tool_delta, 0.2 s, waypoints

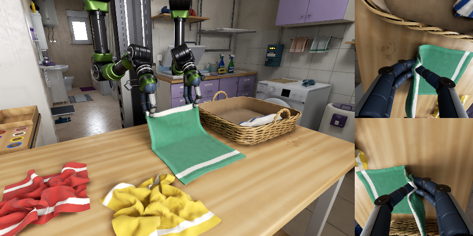R -106 246 681, 5 100 -8, -48 9 87, 0, tips 0 -8 144, 12 7 147, -12 9 146. L 71 246 809, 6 100 -7, 59 -10 -80, 0, tips 0 11 145, 12 -5 146, -12 -3 147. Base. Camera 1263, 0 36 93, 100 0 0

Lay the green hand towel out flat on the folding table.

R510573553496501499500t500529481i500476486m500476487 L499426553504500501501t500472483i500524487m500524486 B500500500
